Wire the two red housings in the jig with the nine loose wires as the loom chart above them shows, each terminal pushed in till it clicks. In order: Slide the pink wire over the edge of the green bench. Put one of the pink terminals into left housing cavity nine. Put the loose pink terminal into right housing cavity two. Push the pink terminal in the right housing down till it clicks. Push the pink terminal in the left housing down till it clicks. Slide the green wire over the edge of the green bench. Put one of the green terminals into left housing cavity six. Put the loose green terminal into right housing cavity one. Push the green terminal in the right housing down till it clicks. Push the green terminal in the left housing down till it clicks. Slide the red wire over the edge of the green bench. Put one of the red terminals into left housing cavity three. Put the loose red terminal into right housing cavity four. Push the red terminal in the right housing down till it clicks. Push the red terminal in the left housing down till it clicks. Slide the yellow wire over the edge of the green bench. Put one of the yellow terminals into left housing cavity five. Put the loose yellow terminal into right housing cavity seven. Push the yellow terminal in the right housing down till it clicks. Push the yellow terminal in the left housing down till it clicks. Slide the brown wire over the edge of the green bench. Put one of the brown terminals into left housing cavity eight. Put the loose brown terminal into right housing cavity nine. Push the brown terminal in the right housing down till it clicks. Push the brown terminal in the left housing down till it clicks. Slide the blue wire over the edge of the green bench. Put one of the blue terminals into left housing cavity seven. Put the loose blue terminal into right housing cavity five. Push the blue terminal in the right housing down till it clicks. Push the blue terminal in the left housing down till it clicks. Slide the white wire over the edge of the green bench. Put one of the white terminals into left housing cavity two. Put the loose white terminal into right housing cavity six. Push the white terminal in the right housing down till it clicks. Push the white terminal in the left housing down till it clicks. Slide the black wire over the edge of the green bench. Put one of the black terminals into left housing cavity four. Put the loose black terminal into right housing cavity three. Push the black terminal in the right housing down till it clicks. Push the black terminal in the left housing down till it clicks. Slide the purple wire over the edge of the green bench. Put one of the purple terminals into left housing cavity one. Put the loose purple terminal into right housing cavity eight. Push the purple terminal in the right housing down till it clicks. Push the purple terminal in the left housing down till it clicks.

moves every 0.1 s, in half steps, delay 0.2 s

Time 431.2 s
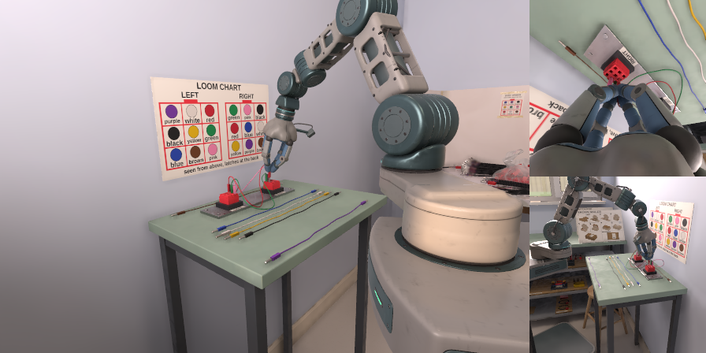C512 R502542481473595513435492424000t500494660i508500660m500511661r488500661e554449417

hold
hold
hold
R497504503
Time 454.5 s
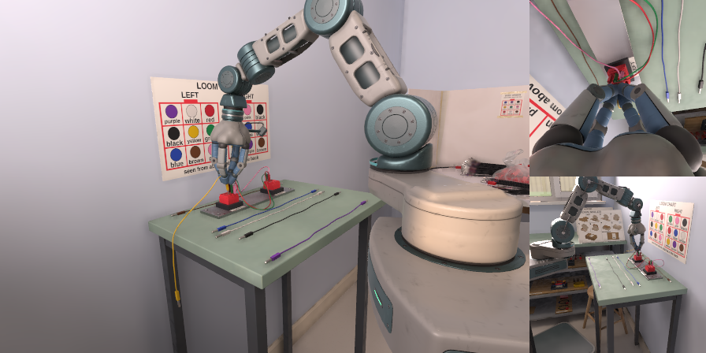C512 R470542448485599504469499405000t500492660i510500661m500510660r489500661e536451408

hold
Rt500513493i482500491m500485492
Rt500514493i481500490m500484491r518500490
Rt500515492i479500489m500483490r519500489
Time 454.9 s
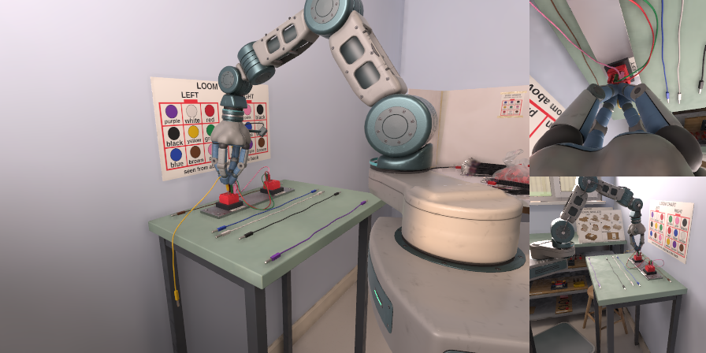C512 R471542448485599504469499405000t500491661i510500661m500511660r489500661e536451408

Rt500516492i478500488m500481490r521500489
Rt500515492m500482490r520500489
Rt500512494i483500491m500486493r516500492
hold
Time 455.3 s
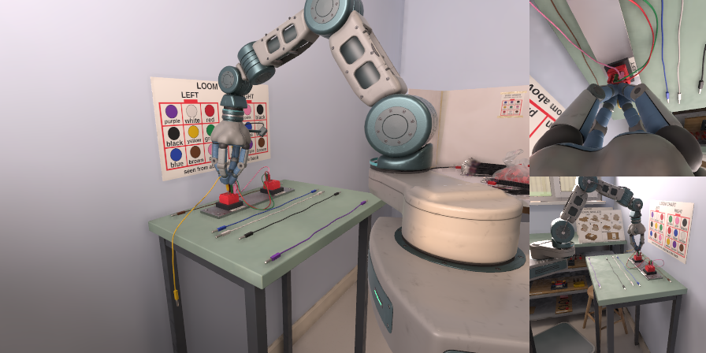C512 R471542448485599504469499405000t500492661i510500661m500510660r489500661e536451408

hold
Rt500513493i481500490m500485492r517500491
Rt500514492i480500489m500483491r519500490
R503504501t500515492i479500488m500482490r520500489
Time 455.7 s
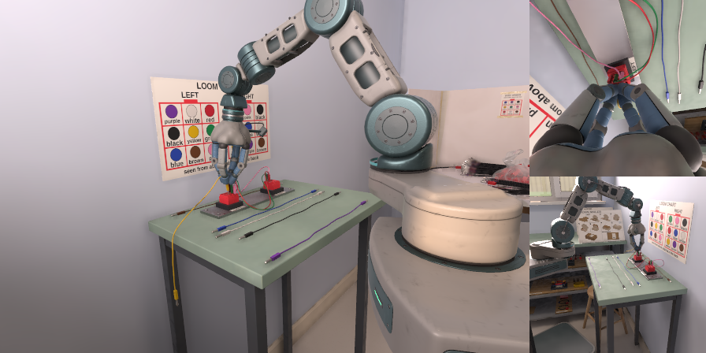C512 R471542448485599504469499405000t500491661i510500661m500511660r489500661e536451408

R504508505t500516491i478500487m500481489r521500488
R504512505t500517491i476500486m500480488r522500487
R503512503t500516491i477500487m500481489r521500488
Rt500507494i487500491m500489492r512500491
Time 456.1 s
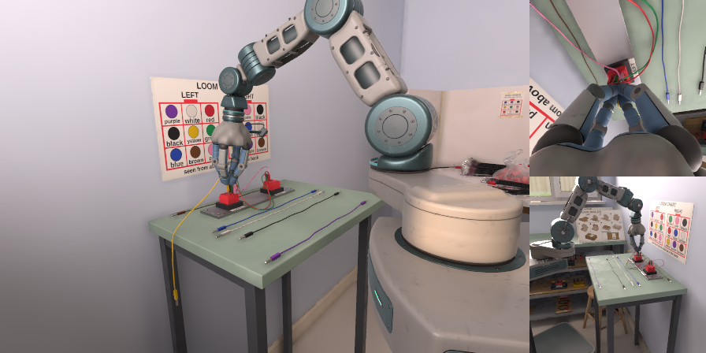C512 R471543449485599504469499405000t500492660i510500661m500510660r489500661e536451409

Rt500494496i503500495m500504496r497500495
R501504502t500483500i513500497m500512498r488500497
R503500501t500484499i514500498m500513499r487500498
Rt500484501m500512500r489500500
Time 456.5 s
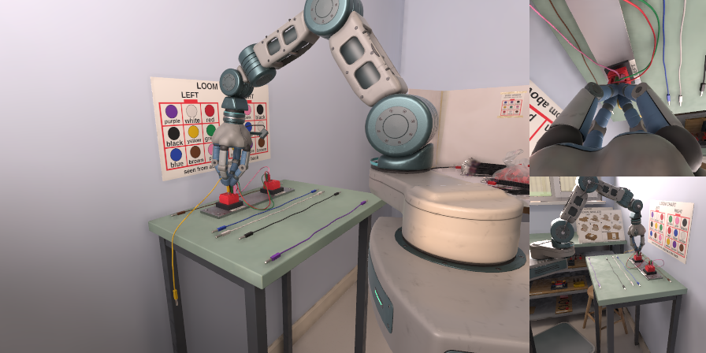C512 R471544449485599504469499405004t500490657i512500659m500512658r487500658e535451409

R503498503t500489500i507500500m500505500r495500500
Rt500492500i502500500r499500500
hold
Rt500498501i499500500m500499500
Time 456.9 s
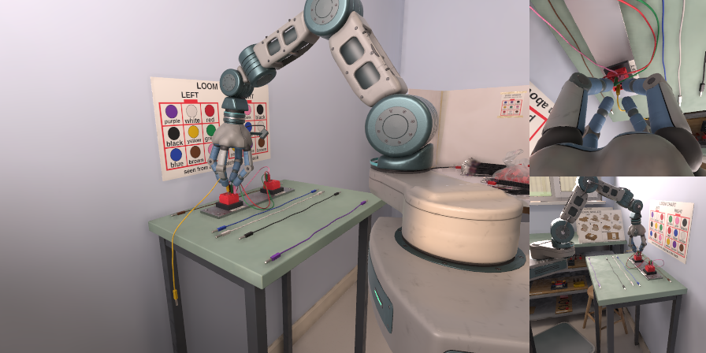C512 R471544449485599504469499405032t500474657i524500658m500524657r476500657e536451409

Rt500500501
Rt500501501
Rt500502501
R500494500t500503500
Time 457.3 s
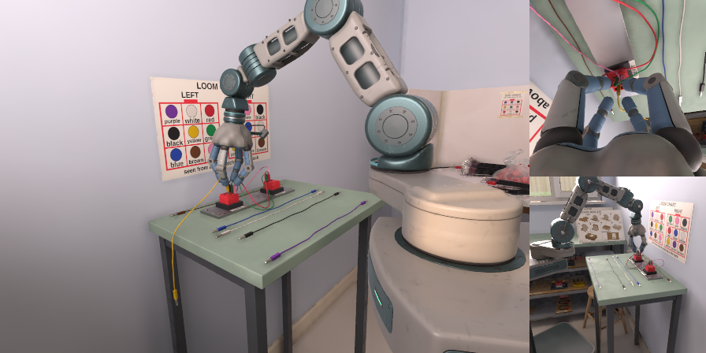C512 R471544449485599504469499405033t500472657i524500657m500523657r476500657e536451409

R500478500t500504500
R499458498501502502500
R497442491499508503500
R491442476498520507500
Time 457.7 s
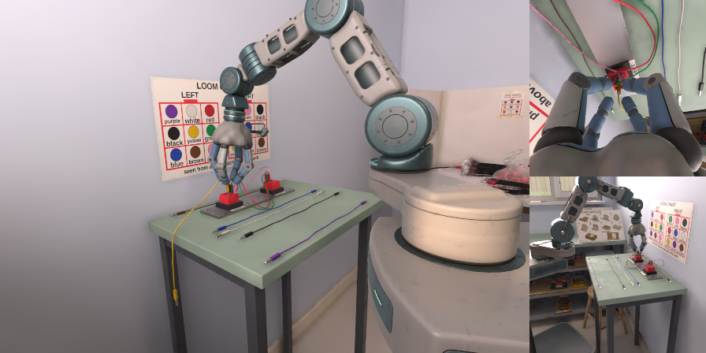C512 R472540449485599504469499405029t500475658i524500657m500523657r476500657e537450408

R481460454496540512500
R473480438494556517500
R471492432493562522500
R471498432493562522500
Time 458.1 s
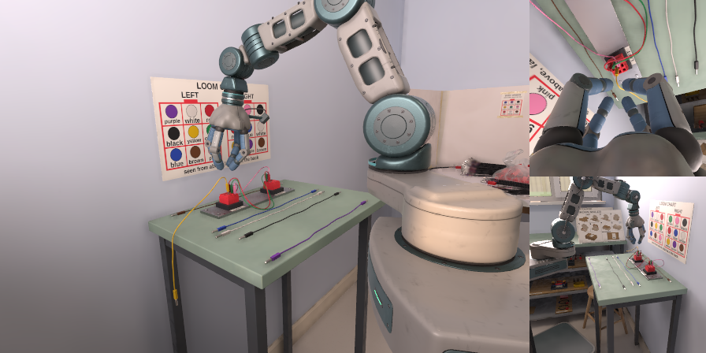C512 R468530442479598506449494414028t500476658i524500657m500523657r476500657e542445401

R469500435492562520500
R465506434494562519500
R463510435497564516500
R462514437499566513500
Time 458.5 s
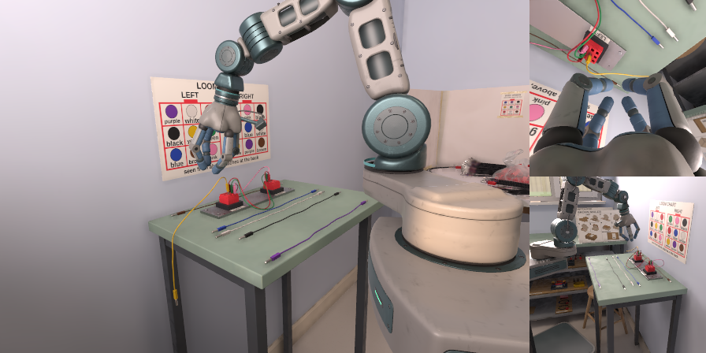C512 R461530428468594514418480447028t500476658i524500657m500523657r476500657e544442393

R458520439502566510500
R455524442503566508500
R454528445504566505500
R455532446506566504500
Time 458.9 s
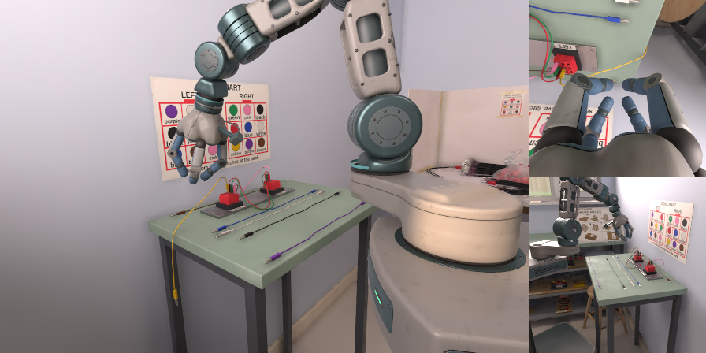C512 R453533415470591530405472491028t500476658i523500657m500523657r476500657e533443385

R456536450505566502500e390534449
R457542452505566502500
R459550458505566502500
R459562460505564502500
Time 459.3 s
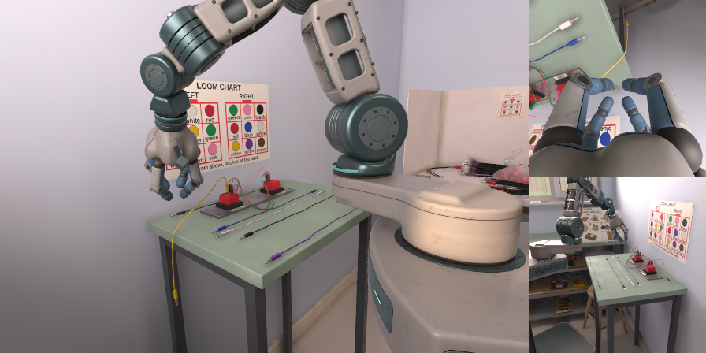C512 R443540404486589544412469536028t500476658i523500657m500523657r476500657e509449374

R466576466507562502500
R475584477506558500500
R482592485504552500500
R487596494504546500500
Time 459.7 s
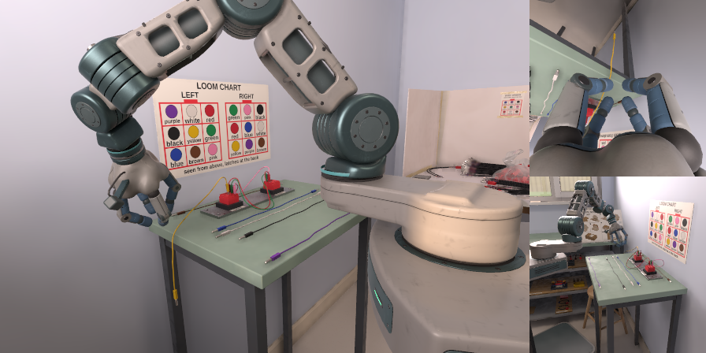C512 R436555397508587549439466571028t500476658i523500657m500523657r476500657e485464363

R490596497504544500500
R493588498502538499500
R496566500502528499500
R498542501503518501500
